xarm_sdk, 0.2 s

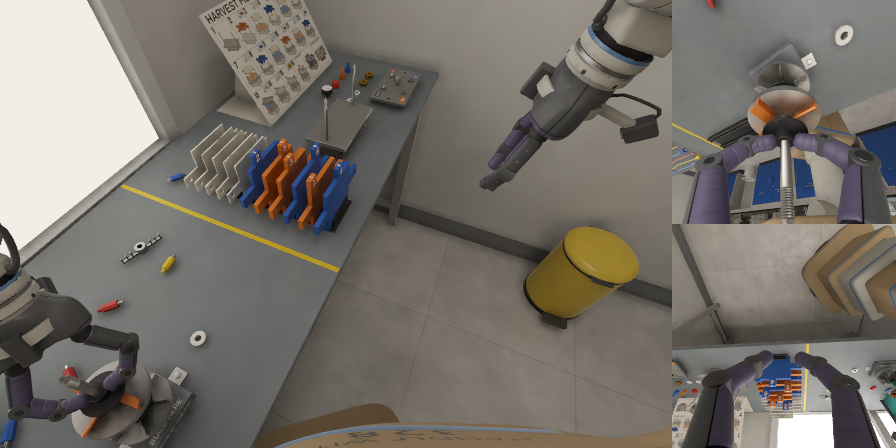R 352 -299 272, 18 18 -97, -71 70 0, 24, tips 0 -21 146, 0 20 147. L 231 230 140, -39 -16 -91, 37 -93 0, 15, tips 0 18 129, 0 -14 130. Base. Head -14 52. Camera 92 -19 567, 60 -15 -79, -24 -97 0
right.set_servo_cartesian([351.9, -298.6, 271.9, -179.8, 14.8, -134.6])
right.set_gripper_position(164)
right.move_thumb(0.0, -20.8, 145.8)
right.move_index(0.0, 20.1, 146.7)
left.set_servo_cartesian([231.0, 230.3, 140.3, 179.9, 25.1, 21.5])
left.set_gripper_position(104)
left.move_thumb(0.0, 17.6, 129.1)
left.move_index(0.0, -14.4, 129.8)
base.move(0.0, 0.0, 0.0)
head.move(-14.0, 51.9)

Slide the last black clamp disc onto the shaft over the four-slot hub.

right.set_servo_cartesian([351.8, -298.6, 271.9, -179.9, 14.8, -134.6])
right.move_thumb(0.0, -21.5, 145.8)
right.move_index(0.0, 20.2, 146.6)
left.set_servo_cartesian([231.3, 230.3, 141.7, 180.0, 25.1, 21.5])
left.set_gripper_position(98)
left.move_thumb(0.0, 19.2, 129.1)
left.move_index(0.0, -14.9, 129.8)
head.move(-14.1, 51.8)
